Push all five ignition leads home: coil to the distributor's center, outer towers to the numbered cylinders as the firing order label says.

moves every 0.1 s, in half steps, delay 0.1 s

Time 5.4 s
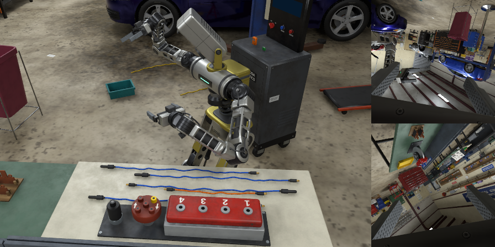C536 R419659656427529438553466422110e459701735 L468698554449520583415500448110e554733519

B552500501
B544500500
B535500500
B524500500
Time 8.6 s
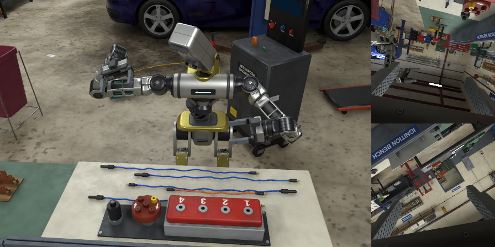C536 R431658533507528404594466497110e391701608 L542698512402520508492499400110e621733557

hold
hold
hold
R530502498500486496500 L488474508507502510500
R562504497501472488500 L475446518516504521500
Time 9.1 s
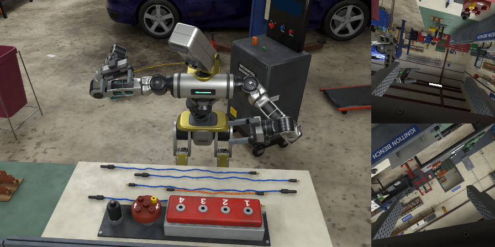C536 R432659533508528404594466498110e391701609 L542697512402519508492500400110e621734556

R586504501502460479500 L466420526526504530500
R602500507501450473500 L463404530535506535500
R606494516503448468500 L466400528542510536500
R603486524503448463500 L474404525546510534500
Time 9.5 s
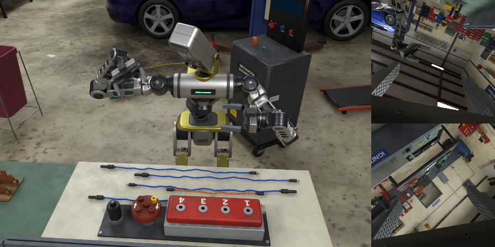C536 R451659533542525413583451526110e391701608 L534679518401494514485520403110e616734553

R594476530505450458500 L480412520549510531500
R583470533507454457500 L483420512550510528500
R570462535510458454500 L485430505551510526500
R557454536511460451500 L488438499554510524500
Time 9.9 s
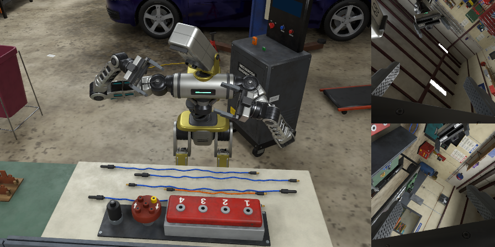C536 R471654540575510435551428548110e391702605 L530660522407467514470549418110e611734549

R543450529514466448500 L490448493555510521500
R530448524516470447500 L492456486554510518500
R518446516520474447500 L490466483555508515500
R507446506522476446500 L489476476556508512500
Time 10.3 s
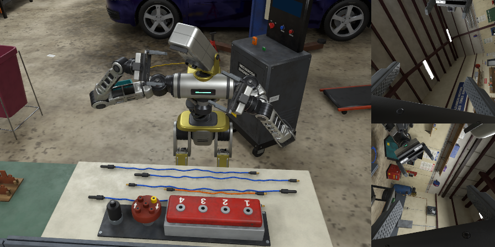C536 R480642546588482455505411546110e393708595 L527649519413450503456573447110e611732548

R495448494524480446500 L489484474558508512500
R486452482528486446500 L487494471559506509500
R478460470534490448500 L486504469558506507500
R473470464533492450500 L488510468555504506500
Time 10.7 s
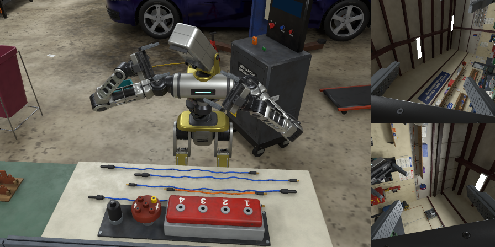C536 R478631543580455460463411525110e394710592 L524646514417447484448584485110e618724548

R472482458531496458500 L489516470550502504500
R475492459528498465500 L490520474542502501500
R473496459527500468500 L490522478539502500500
R473506453530502469500 L490528478541500499500
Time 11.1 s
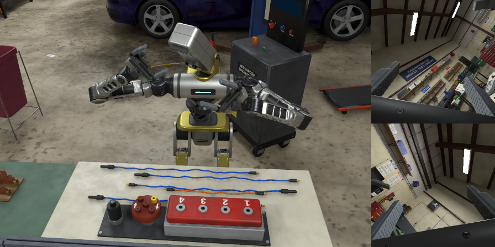C536 R472628534566443451436423504110e392703599 L522650507418453468446583517110e626710550

R470514448535504469500 L491534480543498498500
R469524439539506470500 L491540480546498499500
R467540430544508467500 L490552478551498497500
R467558425551508467500 L490564478555496495500
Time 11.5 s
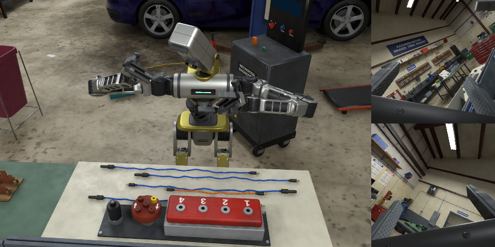C536 R466631522549444434419442489110e391696603 L520658503418467453447572544110e630696553

R470574428554508469500 L493572484558494494500
R474586433556510473500 L495578489558492492500
R480600439559512476500 L499584494557490490500
R484610450561512480500 L504588500559490489500e491434519
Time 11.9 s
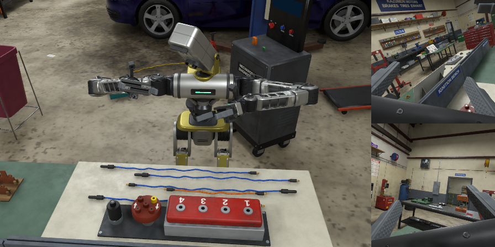C536 R459648507533466412407470477110e392695601 L518674500420495441447550568110e630683557

R487616462561512484500 L510590507558488487500e490432522
R489622474561512488500 L514592516555486486500e485436520
R492628488561510490500 L519594522554484485500
R495630502563510494500 L526594528555482482500
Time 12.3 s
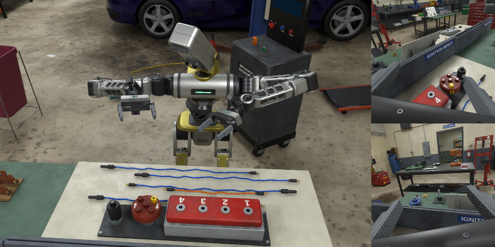C536 R456675499522506403403492477110e392694598 L521694502427528438443524579110e628669561

R496628515563510498500 L533592536553482481500e485462515
R498626529564508500500 L539590544551482477500e497492503
R498622545563508503500 L544588550550480475500e499500498
R497616556563506505500 L548582558550480475500
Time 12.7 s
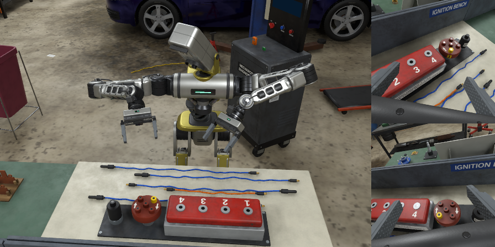C536 R455703504516550415401504483110e393695596 L529714510442562447434503575110e626662564

R495608568564504507500 L554576563550478474500
R494598579563502509500 L559568570548478470500e503508497
R491586589562500512500 L566560574544478467500
R491572594560500513500 L568550575543480468500
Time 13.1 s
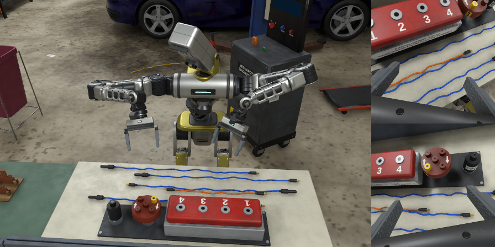C536 R454726520511585448401505488110e393695593 L542730524466588467422493562110e626662564

R490556592556498512500 L567538571538482468500
R488542582547496512500 L559528564533484470500e499502498
R488528567537496510500e502492495 L547518551524486476500e503510497
R492516547527496508500e501486497 L532510534517490484500
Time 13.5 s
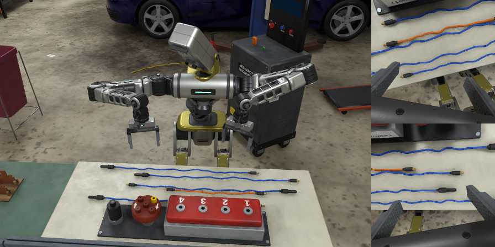C536 R452737539503599484401501487110e394696591 L556738539491599489413498550110e627662564

R497506523e503494497 L515504515508496492500
R498502505504500500500
hold
hold
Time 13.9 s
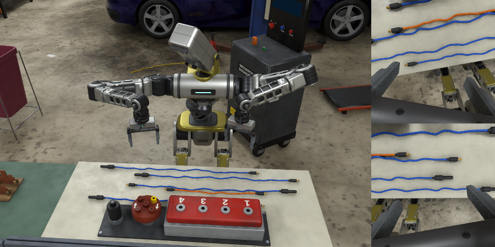C536 R451739544501600493401500486110e394694591 L559739542497600494412500547110e627663564

hold
R512508492502490505460 L508508492502508495460
R523516488506480508460 L515516485505518491460
R533524481512470512460 L523524477507528486463
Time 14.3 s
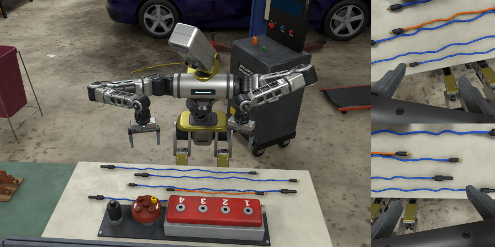C536 R453740543499600495402498481093e395694589 L560740541499600495414502551074e627664564

R539528480514460516475 L530528474510536483500
R542530477514456516500 L533530470511538480500e488524468
R542530477515456515500 L533530470511540480500e488528468
R542528477516456517500 L533530470511540480500
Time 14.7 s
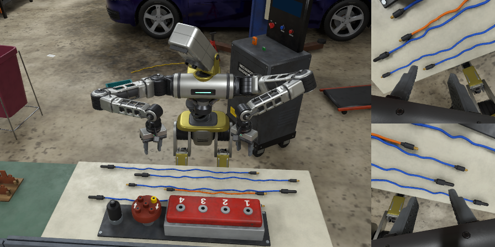C536 R462746538488599504412491452052e403694572 L566746535512599501431508572052e624667558

R542530477514456518500 L532528468509540481500
R541528475514456516500 L532528468509540481500e486524473
R540528476514456516500e569492443 L533530470511540480500e486530473
R540530476514456518500e573482448 L530532469511540480500
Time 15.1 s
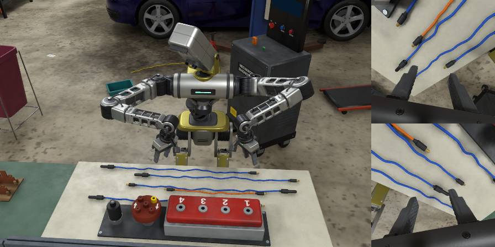C536 R471752533473596509435489425052e416696556 L573752528527596503458509590052e621672552

R540532476514456518500e577482452 L530534469508540479500e482526475
R536538477514456516500e576488460 L527538473508540479500e487536475
R532542479514456516500e570504467 L526542475511540480500e482538475
R524546481514458516500e562518472 L521546478510538483500e484538479
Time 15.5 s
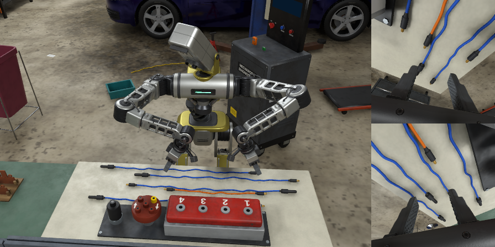C536 R479760528458590508465492407052e433692545 L580761522543590499489506599052e617679546

R518550486513462514500e553526481 L514548483508532483500e484542479
R509544491511470510500e536522488 L509542490505524487500e484528483
R503532497507480506500 L505530496503518492500
R500516500502490504500 L502516499
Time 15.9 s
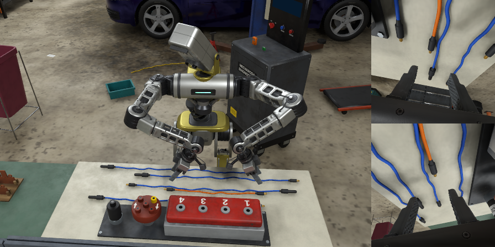C536 R482770525448585504491499400052e445697540 L583770518552585493512501599052e613686542

hold
L500500500500500500500
R500500500
R499504498500500500487 L500502500500500500487
R494522496 L506522495500496500500e504524498
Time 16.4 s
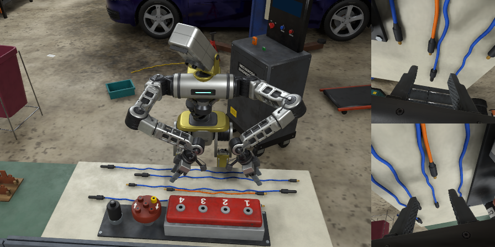C536 R482771525447585503494499400052e447698540 L583771518552585493514500599052e612687541

R487544495501502497484 L511544491500494500476e508546499
R483562492 L514562487500492500500
R482568493 L514568487500492500500
R489558496 L509556491
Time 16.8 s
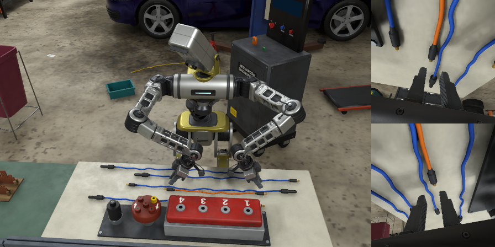C536 R480780524447585504493500400023e446703540 L585780517553585495510500600024e613695541

R497540497e503516503 L505540496500498500500e497532497
R498520496 L501520493e503526503
R499506494 L500506489e503516503
R501502493 L499500487
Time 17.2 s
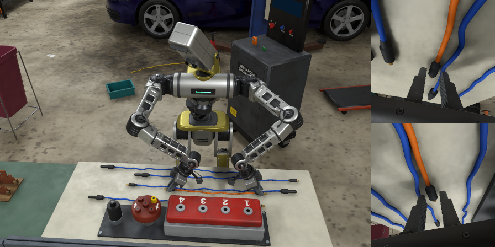C536 R478789523448585504493500400023e447708540 L586789515553585496508500600024e612702540

R500498491 L499500487
R500502496 L500504491500500500497
R501508497 L500508496
R500512500 L499512498
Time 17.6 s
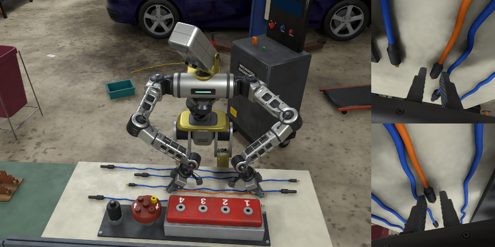C536 R478790521448585504493500400023e447708540 L586790512553585496507500600024e611703540

R500514500 L500514500
hold
R500504500
hold
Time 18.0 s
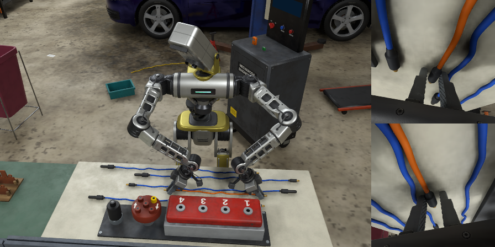C536 R478792521447585504493500400023e448710540 L586792512553585496507500600021e611704539

hold
R500504500500500500477 L500504500500500500479
hold
hold
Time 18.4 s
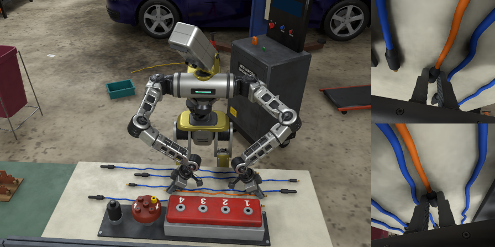C536 R478792521447585504493500400015e448710540 L586792512553585496507500600015e611704539

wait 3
R496482502498506495500 L489476505498496505500
R492456506493510490500 L478448510494492511500
R489428509488516488500 L463418514493486518500
R484410514486522484500 L451402517492482521500
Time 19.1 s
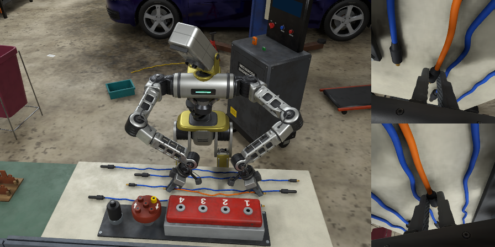C536 R477787522451587503489498401015e444707541 L584786513550587496505502600015e613702540

R478402514484526479500e420438531 L437398517491480524500e516450512
R471404513481528478500e417440544 L425404518490480526500e502452505
R466412513481530476500e417452554 L411412517488480527500
R462420513481530476500 L403422517488478527500
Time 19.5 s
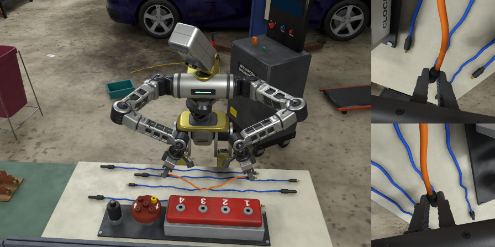C536 R472767525464593499470488405015e427694548 L570765517534594495489509599015e617691543

R457430511481530476500 L395434514489478529500
R456438509481532476500 L387444513487478530500
R453446508481532476500 L381452513487478530500e446478476
R450452507481530476500 L379456512489478529500e441476476
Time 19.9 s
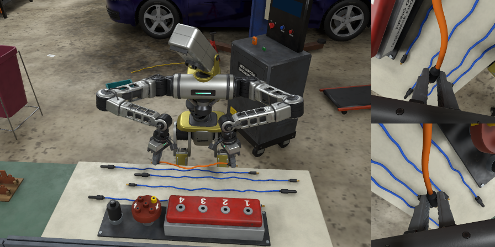C536 R463751527481598491446482418015e409689564 L547749521514599490470514594015e610687540

R449456503479530477500 L378458511489478529500e437482477
R447460499479530477500 L379460508487478530500e435486481
R447460493481530476500 L379460503487478530500e427486484
R444462488481530476500 L378460495487478530500e424486488
